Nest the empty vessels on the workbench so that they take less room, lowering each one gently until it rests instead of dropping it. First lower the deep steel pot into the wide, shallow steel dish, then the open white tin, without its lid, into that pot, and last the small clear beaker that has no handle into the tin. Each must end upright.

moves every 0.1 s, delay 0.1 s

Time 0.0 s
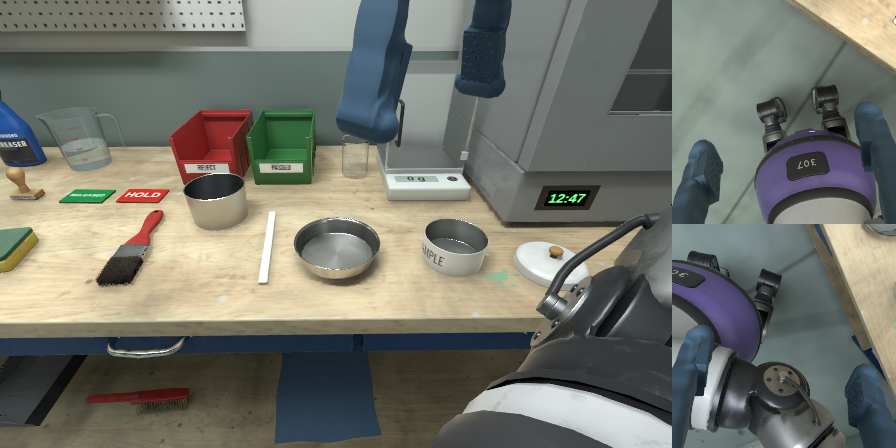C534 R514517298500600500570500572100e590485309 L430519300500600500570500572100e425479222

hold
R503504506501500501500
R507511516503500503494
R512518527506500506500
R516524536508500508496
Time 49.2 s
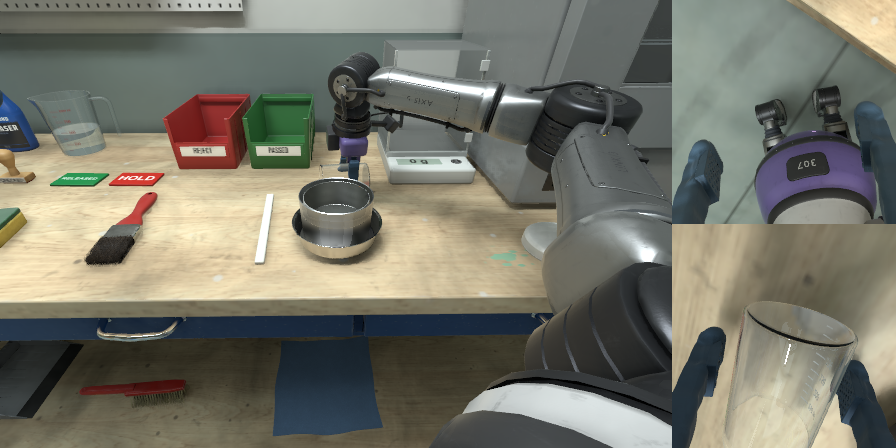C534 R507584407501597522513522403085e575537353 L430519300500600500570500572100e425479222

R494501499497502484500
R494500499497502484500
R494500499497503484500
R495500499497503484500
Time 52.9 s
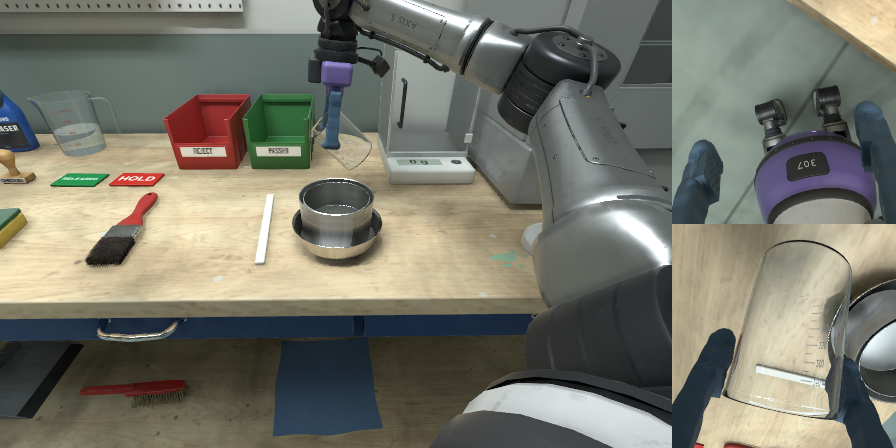C534 R498556399487599500509501400072e565525354 L430519300500600500570500572100e424479222

R499486486498501518500
R499488485498501518500
R499490484498501518500
R500491481498501517500
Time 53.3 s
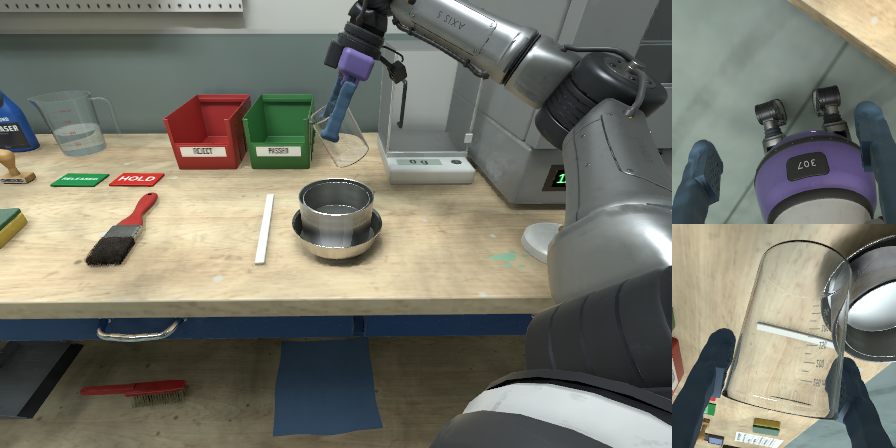C534 R497550393460592498507501400072e577530351 L430519300500600500570500572100e424479222

R500491477498501517500
R501492469499500518500
R502495461499500518500
R502497459498501517500
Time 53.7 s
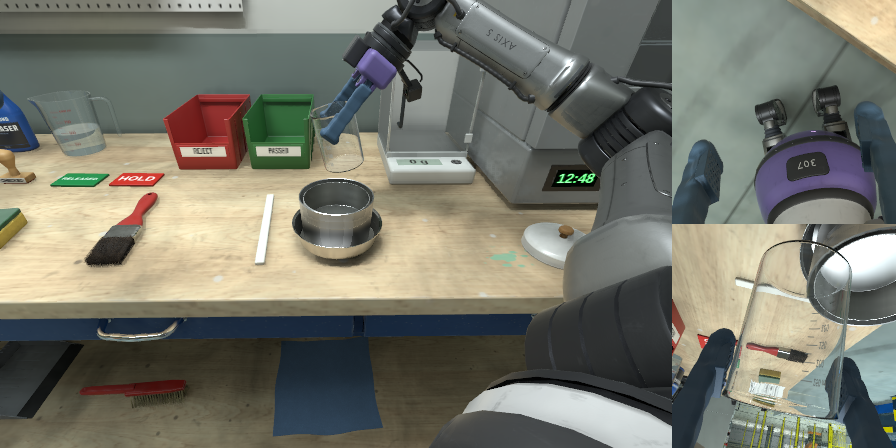C534 R497547381437577497505501400072e591538345 L430519300500600500570500572100e424479222

R502500462498501516500
R502505474499500511500
R501509486499499505500
R500507494
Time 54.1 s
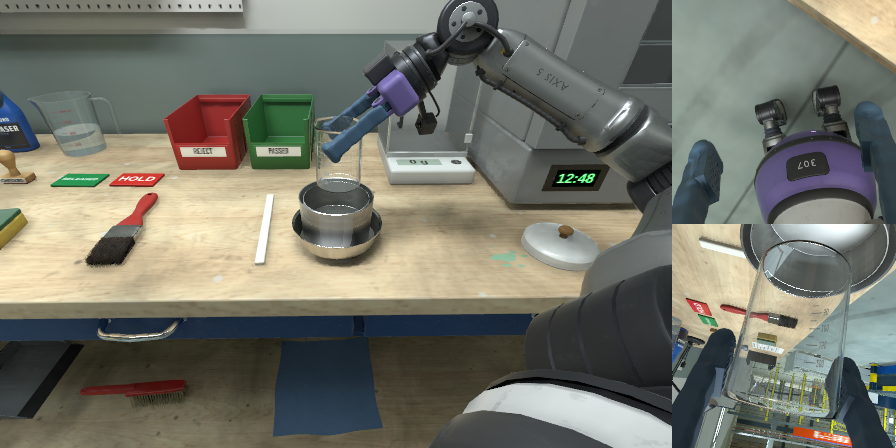C534 R498548367423563497504500400072e603547335 L430519300500600500570500572100e424479222

R500502498500500500500
R500500500
hold
hold
hold
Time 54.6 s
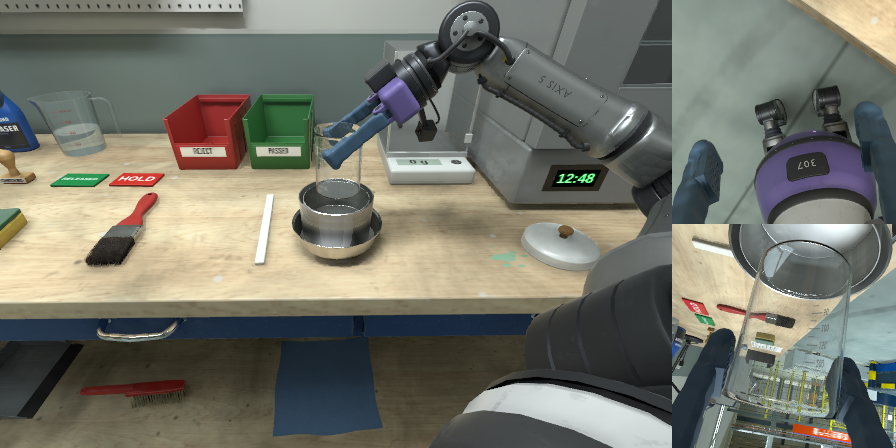C534 R498549366422563497504500400072e605548333 L430519300500600500570500572100e425479222

R500508500
R500516500
R500519500
R500519500
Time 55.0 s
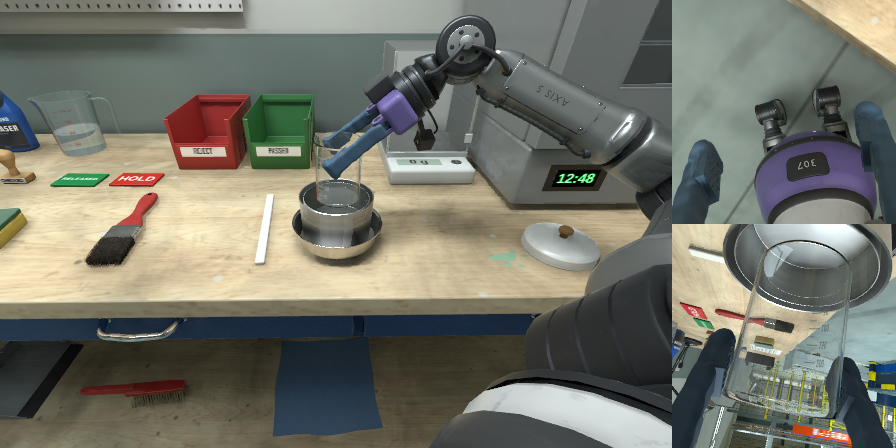C534 R498553366422563497504500400072e605549332 L430519300500600500570500572100e424479222

R500519500
R500517500
R500513500
R500508499
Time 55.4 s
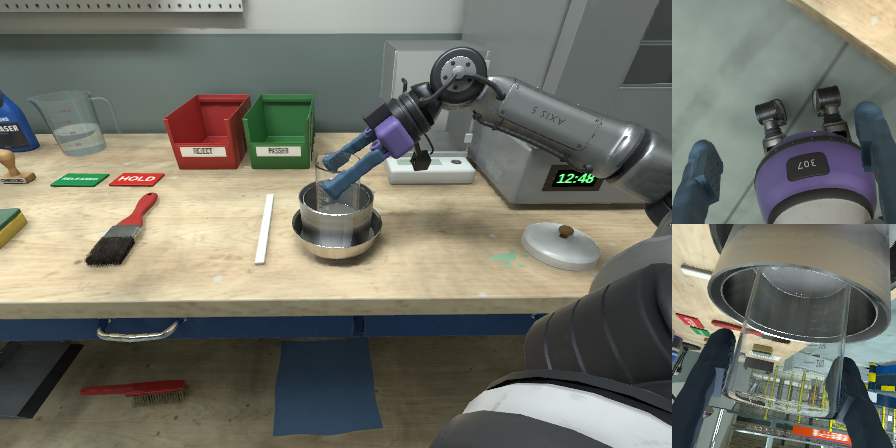C534 R498562366422563497504500400072e607550330 L430519300500600500570500572100e424479222

R500506499
R500505500
R500504500
R500504500e499505500
